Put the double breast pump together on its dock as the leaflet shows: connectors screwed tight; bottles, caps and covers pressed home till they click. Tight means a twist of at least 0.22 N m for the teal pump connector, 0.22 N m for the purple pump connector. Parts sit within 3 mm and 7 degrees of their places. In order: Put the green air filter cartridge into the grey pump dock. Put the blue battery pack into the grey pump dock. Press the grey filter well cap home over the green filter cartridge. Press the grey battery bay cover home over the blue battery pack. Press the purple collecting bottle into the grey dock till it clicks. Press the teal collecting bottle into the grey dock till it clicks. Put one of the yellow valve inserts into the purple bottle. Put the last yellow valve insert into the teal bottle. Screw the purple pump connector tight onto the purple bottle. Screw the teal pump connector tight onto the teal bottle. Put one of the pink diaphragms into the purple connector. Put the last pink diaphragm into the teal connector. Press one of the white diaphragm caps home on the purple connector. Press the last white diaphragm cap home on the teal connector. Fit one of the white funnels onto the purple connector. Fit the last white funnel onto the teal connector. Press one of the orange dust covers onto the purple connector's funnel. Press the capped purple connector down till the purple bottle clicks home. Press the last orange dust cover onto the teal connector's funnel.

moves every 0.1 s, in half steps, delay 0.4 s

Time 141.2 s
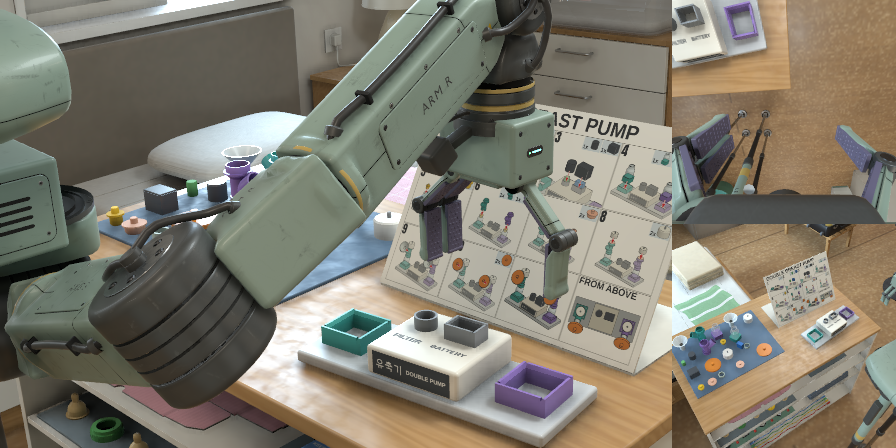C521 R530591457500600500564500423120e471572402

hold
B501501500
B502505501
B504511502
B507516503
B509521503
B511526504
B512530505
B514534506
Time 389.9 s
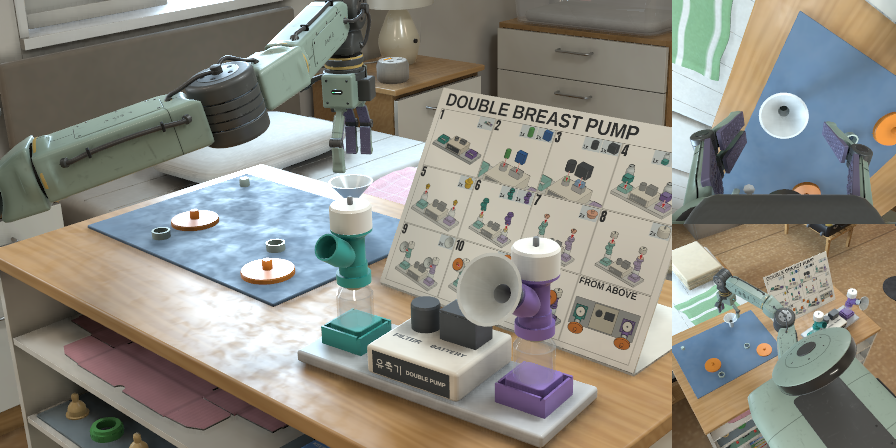C521 R499627664501600499468500405096e460582584

hold
R498500501
R496500505501498502500 B500500499
R493500508 B500500497
R490500512500498500500 B500499495
R488500515 B500499494
R484500517500496500500 B500499493
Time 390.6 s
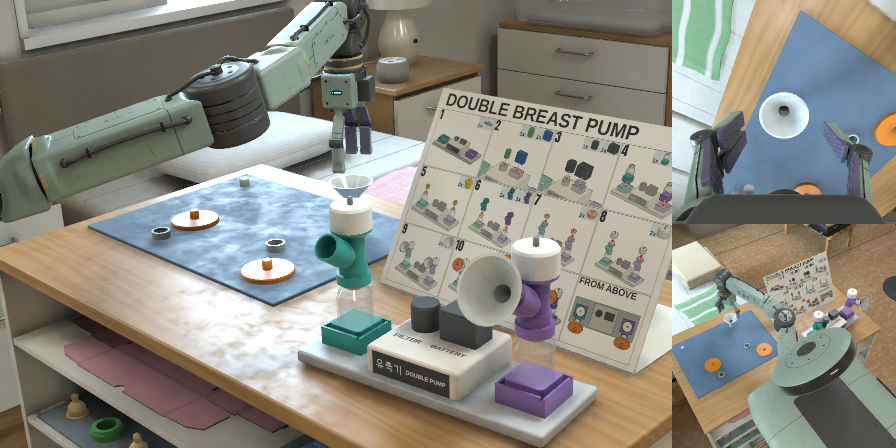C521 R499627664501600500468500405096e460583584

R482500521500496500500e496494514 B500500491
R478500526500496500500e494492519 B500499490
R473500529500496500500 B500499488
R472500532500494500500 B500499487
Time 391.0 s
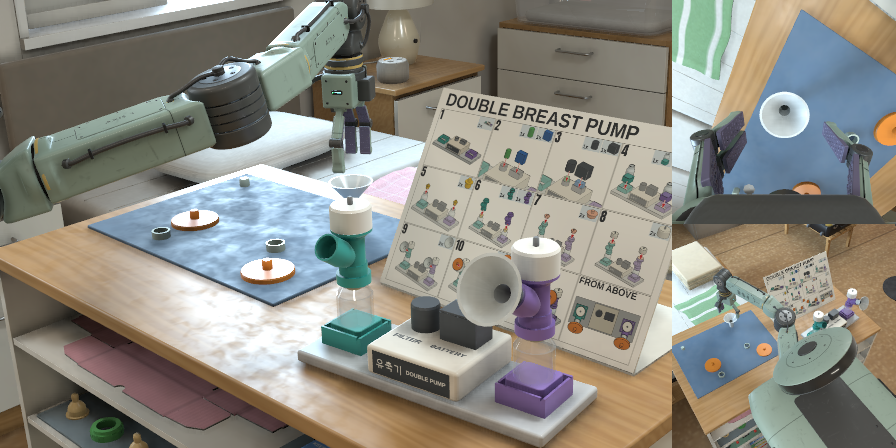C521 R499627665500600500468500405096e461583584

R471500533500494500500 B501499486
R467500538500494500500 B501499485
R466500540500494500500 B500498483
R461500543500492500500 B500498482
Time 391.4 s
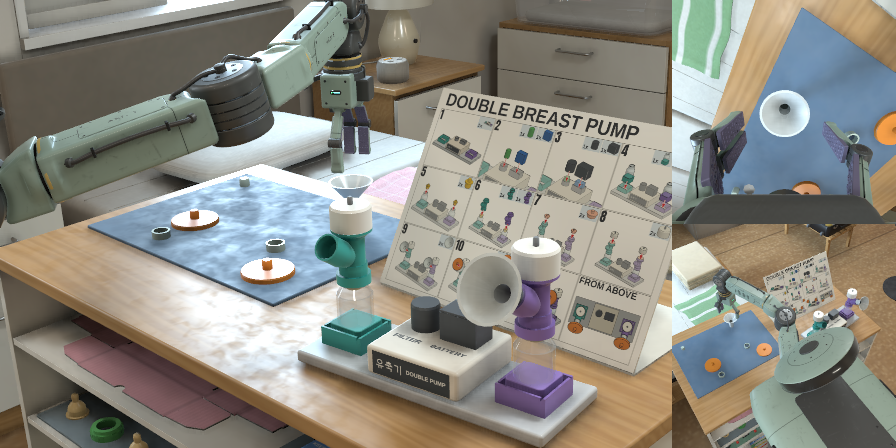C521 R498628665500600500468500405096e462582584

R458500546500492500500e488492534 B500498481
R455500549500492500500 B500499480
R454500550500492500500 B500498479
R452498553500490500500 B500498478
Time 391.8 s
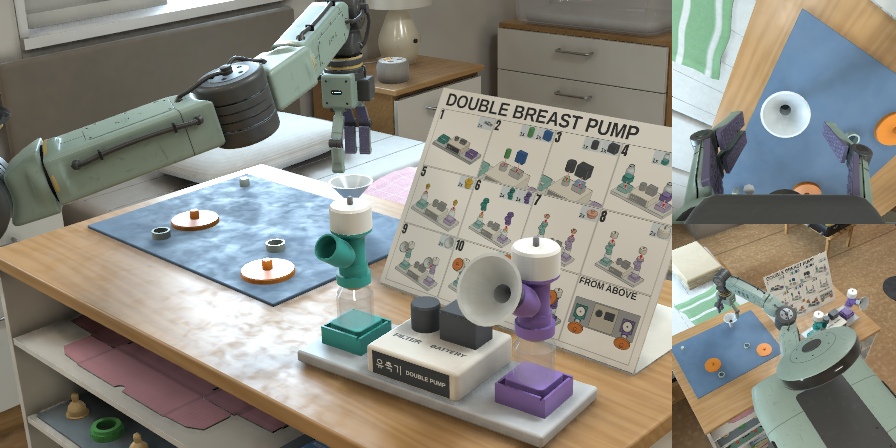C521 R499627665500600499468500405096e463583583

R454500553501490502500 B501498478
R449500556501490502500 B501498477
R449500558500492500500e482494542 B500498476
R447500558502490499500 B500498475
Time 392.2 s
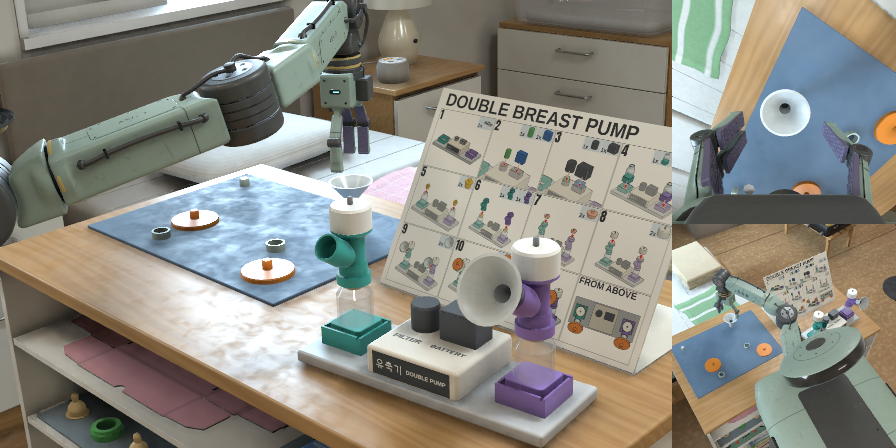C521 R498627665501600499469499405096e465582583

R447498558502490499500 B500498475
R445500561500490500500 B500498475
R446502560500490500500 B500498475
R444500560500490500500 B501498475
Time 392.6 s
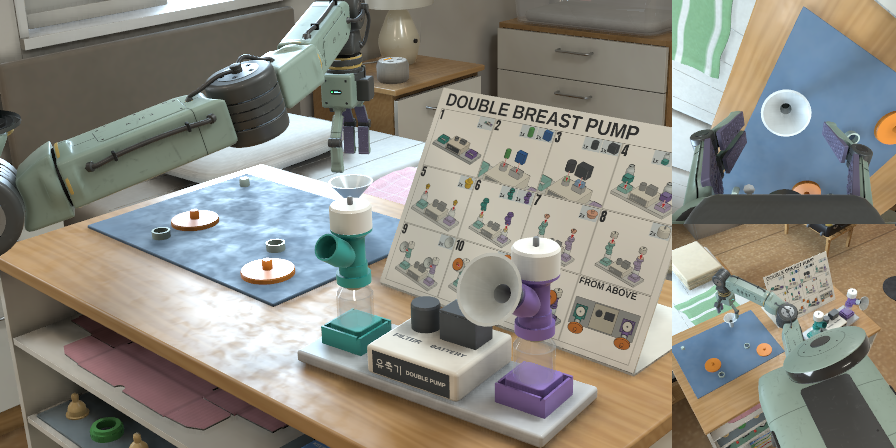C521 R498628665500600499469499405096e467582582

R445500559500490500500e478498546 B501498475
R447502560500490500500e476494547 B500498475
R445500561500490500500e474496550 B500497475
R446498559501490501500e475500545 B500497476
